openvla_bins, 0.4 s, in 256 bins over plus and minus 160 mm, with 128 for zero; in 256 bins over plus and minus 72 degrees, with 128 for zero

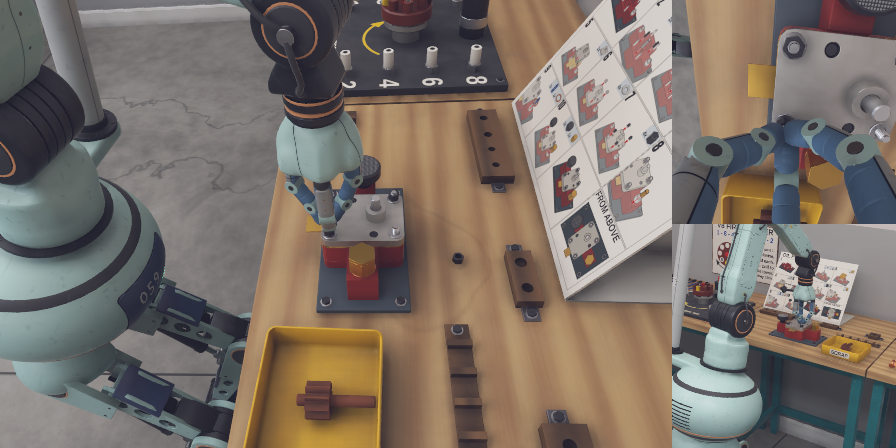R -11 -10 629, 7 69 72, 89 28 -36, 0, tips 0 -7 147, 9 3 147, -4 5 147. Base. Camera 1359, -7 -69 -72

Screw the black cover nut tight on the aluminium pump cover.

128 128 128 122 66 62 0 128 127 128 128 128 128 128 128 128 128 128 128
